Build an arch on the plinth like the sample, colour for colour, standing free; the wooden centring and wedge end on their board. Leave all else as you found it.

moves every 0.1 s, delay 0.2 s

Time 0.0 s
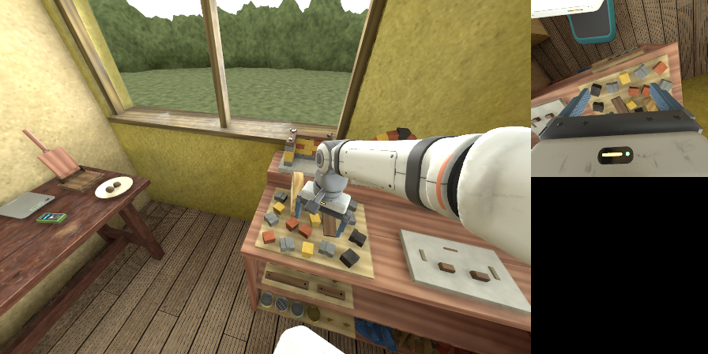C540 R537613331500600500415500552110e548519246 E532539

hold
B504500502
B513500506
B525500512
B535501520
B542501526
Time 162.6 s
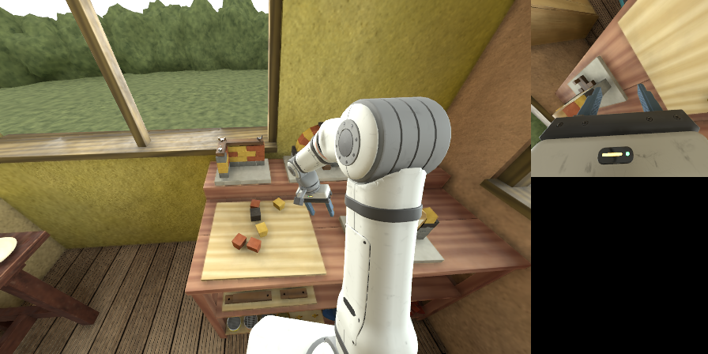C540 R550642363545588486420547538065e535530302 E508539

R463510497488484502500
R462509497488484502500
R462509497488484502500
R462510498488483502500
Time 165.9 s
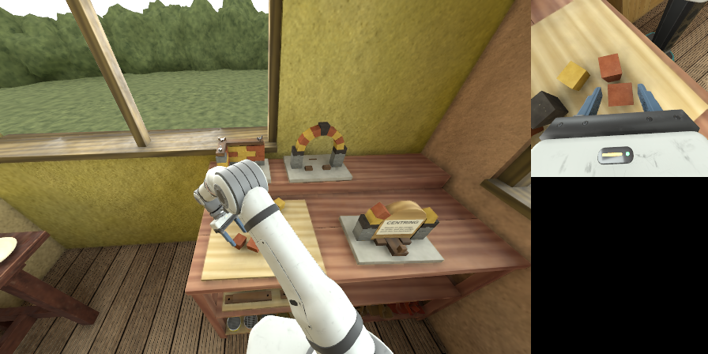C540 R473676358555577467448500414065e486571324 E508539

R500510500500501500478
R500506500
R500503500
hold
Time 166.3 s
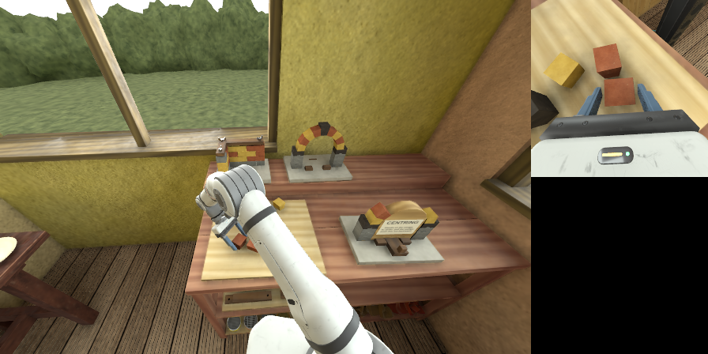C540 R473682358555577466448500415065e485574326 E508539

hold
hold
hold
R500500500500499500492
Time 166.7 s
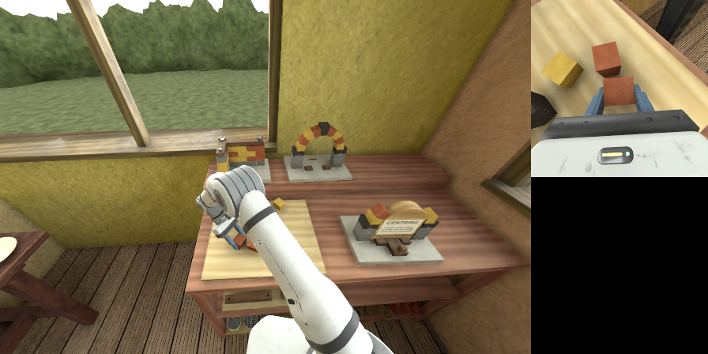C540 R473682358554577466448500415048e485574326 E508539

hold
R500500500500500500500
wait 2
R500493500
R501484500
R503470500500499501500
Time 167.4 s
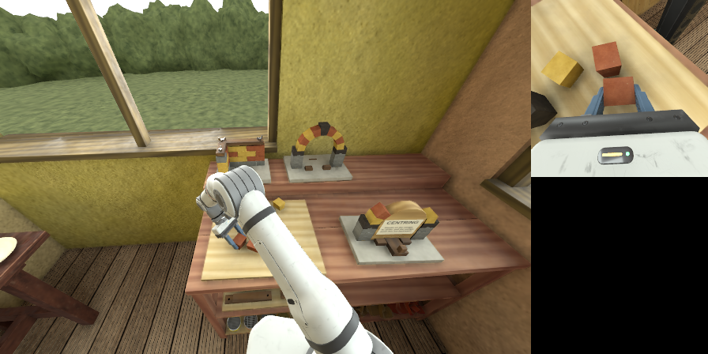C540 R473682358555577466448500415048e485574326 E508539

R509460500500499503500
R523458501500498506500
R538462502500498508500
R550470503501497508500
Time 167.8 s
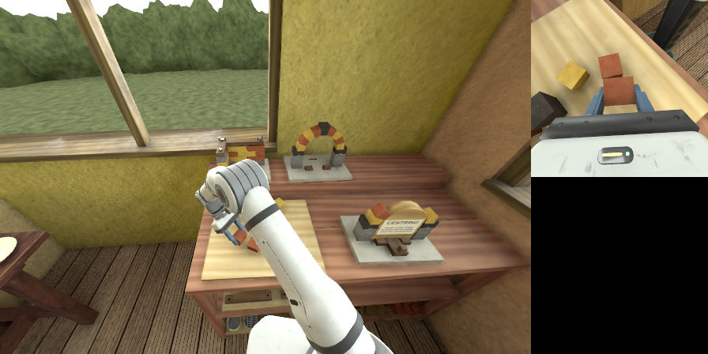C540 R475672358554578467449499414048e488567323 E508539

R554475503501497508500
R555479503501496509500
R555479503501496509500
R555480503501496509500
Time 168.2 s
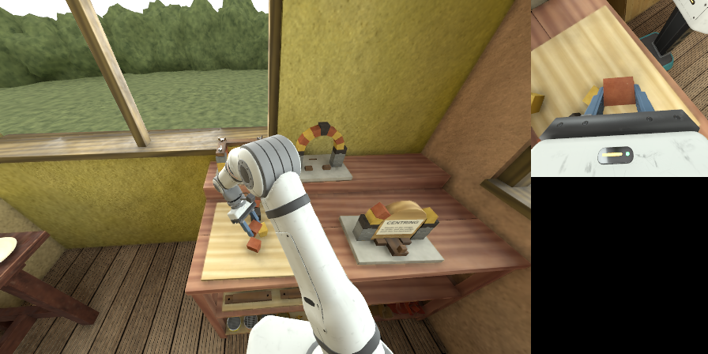C540 R492660359545584470452494412048e503550318 E508539

R555480503501497508500
R555480503501497508500
R555479503502496508500
R555479503502496509500
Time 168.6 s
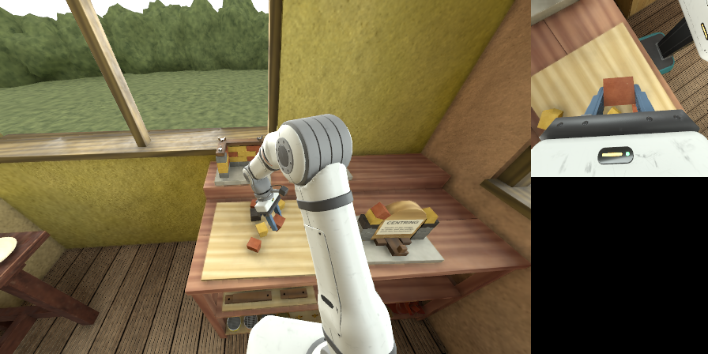C540 R515652361535589473458489410048e520538312 E508539

R555480503502496508500
R555480504502496508500
R555480504502496508500
R555479503502496508500
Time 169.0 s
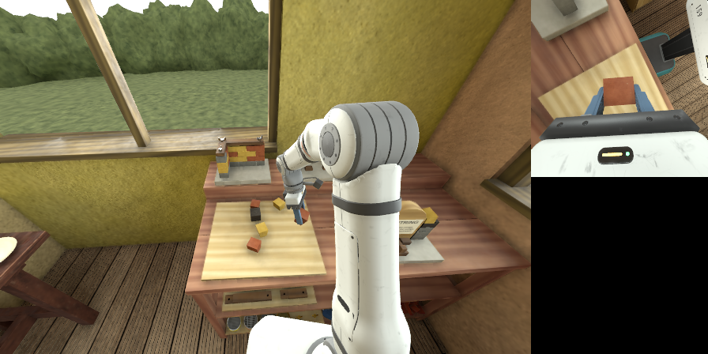C540 R537644362525594477464487408048e534531304 E508539

R555480503502496508500
R555480503502496508500
R555480503502496508500
R555480503503496508500
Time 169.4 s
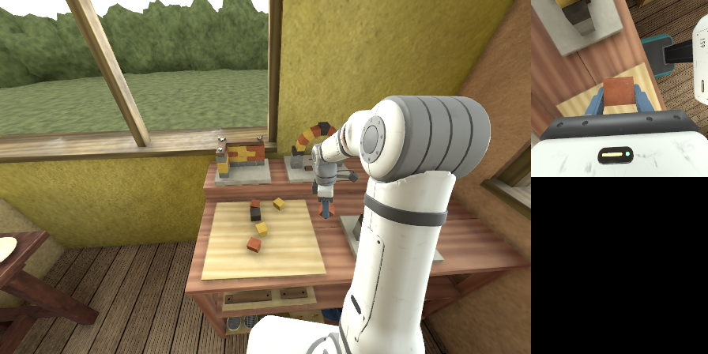C540 R559636363515597480471485405048e545528298 E508539

R555480503503495508500
R555480504503495508500
R556481504503496508500
R556483503503496508500
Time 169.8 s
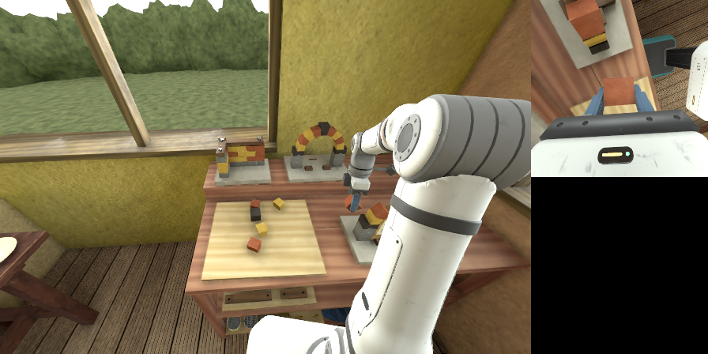C540 R581628365504599485479486403048e554527295 E508539

R557485503503496508500
R557487503503496507500
R558490504503496507500
R558494503504496508500
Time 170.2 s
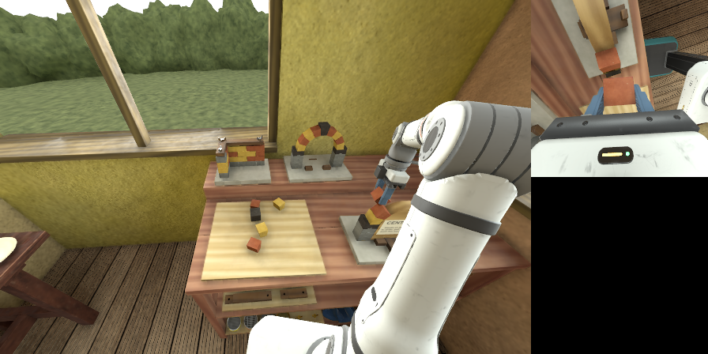C540 R604621366493599488486488402048e565530297 E508539

R558498503504496508500
R558504503504496508500
R557510503504496507500
R555518503504496507500
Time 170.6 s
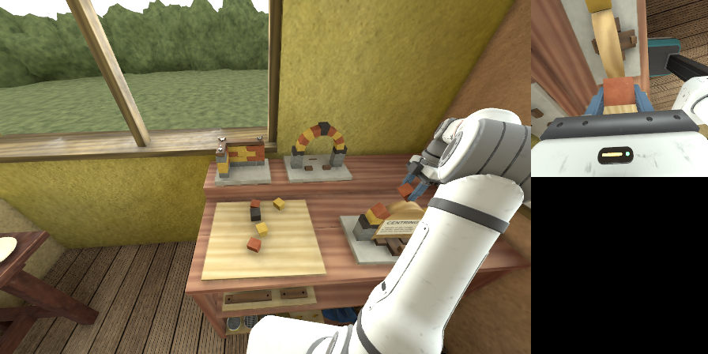C540 R627618368483598493493491401048e580539302 E508539

R552523502504496507500
R544529502504496507500
R535532502504497506500
R520528501503498504500
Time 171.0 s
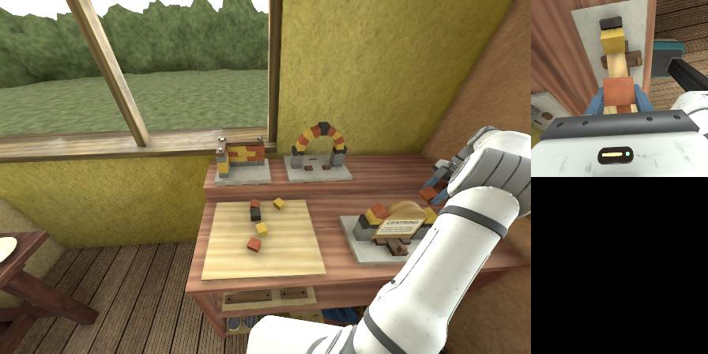C540 R650624369473596496499496400048e599555308 E508539

R507519500502499502500
R499509500
R498503500
hold
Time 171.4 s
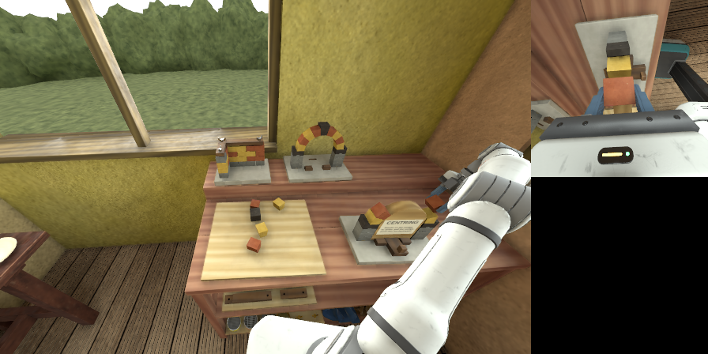C540 R659636369466594499503500400048e608568311 E508539

R500499500500500501500
hold
hold
hold
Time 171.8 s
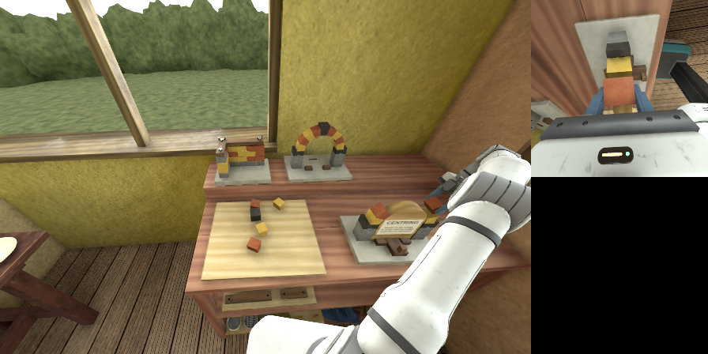C540 R659636370466594499503500400048e609568311 E508539

hold
hold
R499503499
R497507499
R496509498
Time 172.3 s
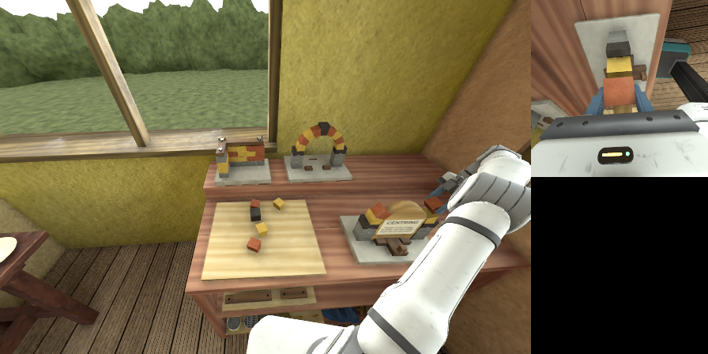C540 R659637369466594499503500400048e609568311 E508539

R495509498
R496508498
R497507499
R498506500
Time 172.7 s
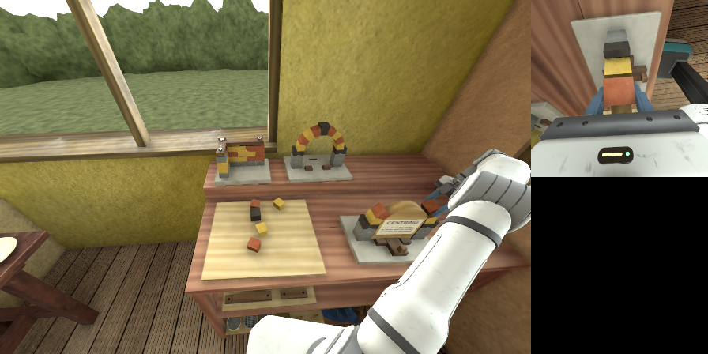C540 R657640369466594499503500400048e608567311 E508539

R499505500
R501502500
R504501500
R505500500
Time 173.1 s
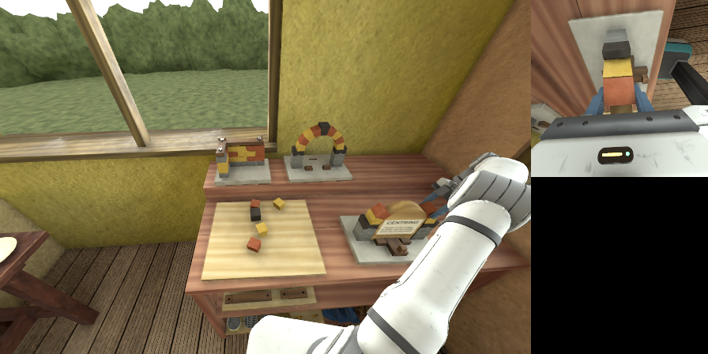C540 R657643369466594499503500400048e608567311 E508539

R504500500
R501501500
R499501500
R497501500
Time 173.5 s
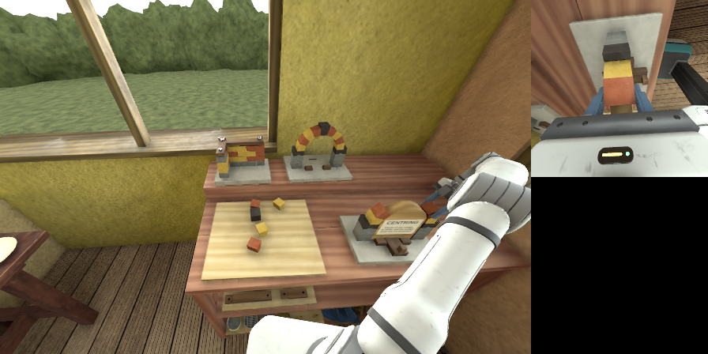C540 R658642369465594499503500400048e609568311 E508539

R497501500
R497500500
R498499500500500500500
R498499500
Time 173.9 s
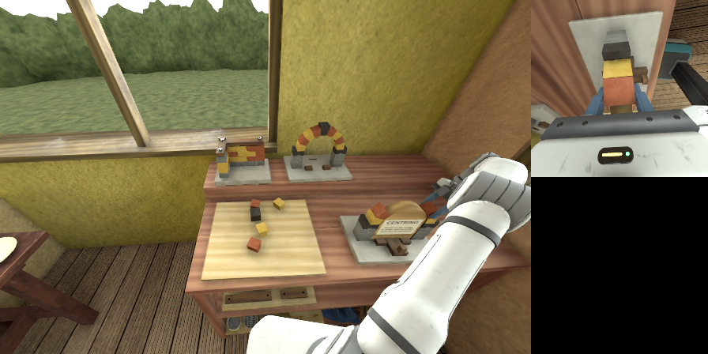C540 R657643369466594499503500400048e608567311 E508539

hold
hold
hold
R500500500500500500517
hold
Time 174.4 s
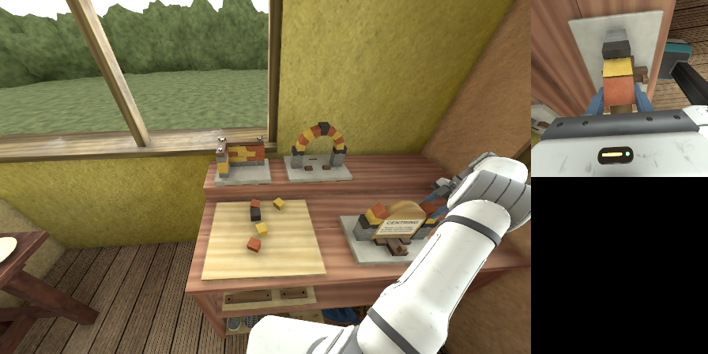C540 R656643369466594499503500400048e608567311 E508539

hold
hold
hold
hold
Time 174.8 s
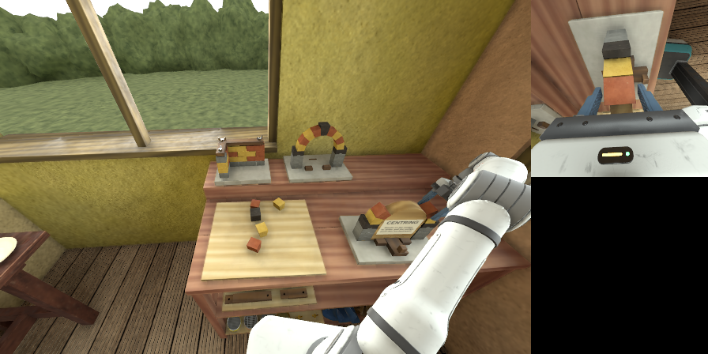C540 R657643369466594499503500400065e608567311 E508539

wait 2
R501494499
R502486500
R502472500
R499463500500499500500
R483461501499498501500
R465466501499497502500
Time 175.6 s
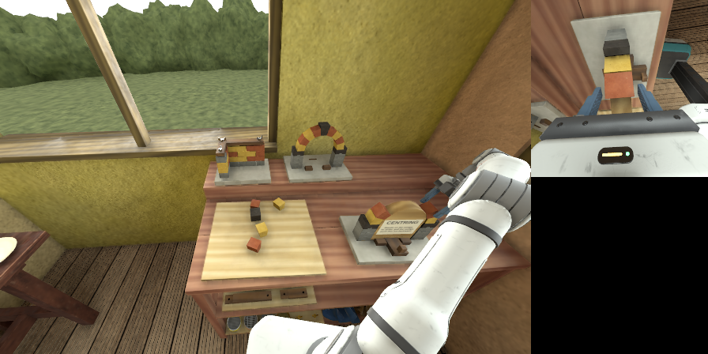C540 R657637369466594499503500400065e607566310 E508539

R450477502499496502500
R444488502500496501500
R442498502499497501500
R441502502499497502500
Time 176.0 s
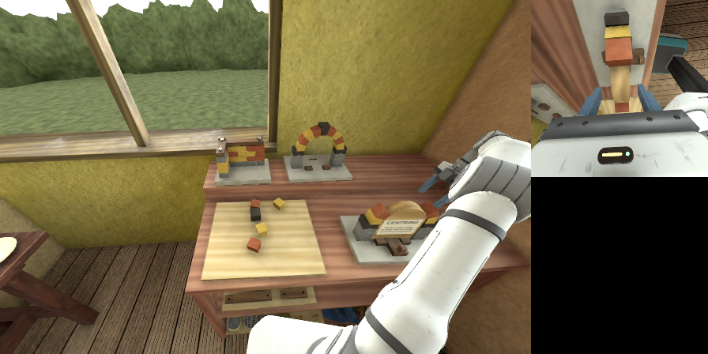C540 R646624369465593497507499400065e599556308 E508539

R442504502499496502500
R442505502500496502500
R442506502500497502500
R442507501500497502500
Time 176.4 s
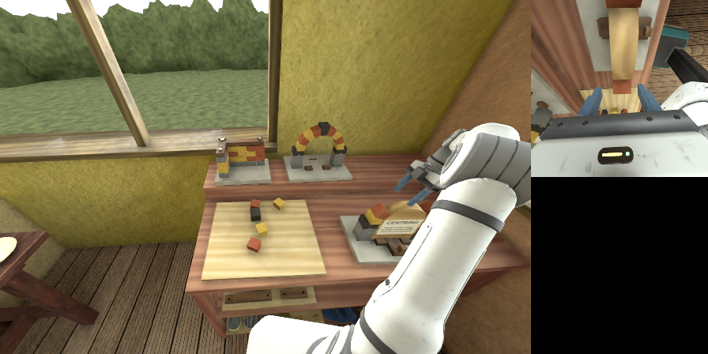C540 R622624370463593494512499401065e586544306 E508539

R443508501499497502500
R443509502499497502500
R443510502500497502500
R443511502500496502500
